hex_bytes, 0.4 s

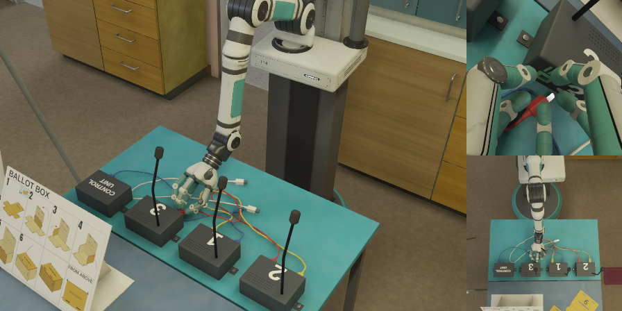R -160 1225 1272, -54 58 -61, -64 19 75, 32, tips 0 -27 146, 23 -7 146, 13 19 145, -14 19 146, -23 -7 146. Base. Camera 2053, 0 63 78, 100 1 0

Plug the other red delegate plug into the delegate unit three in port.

81C7B67444AC7C1B13B36800800800800800800800800800800800800800800800800800800
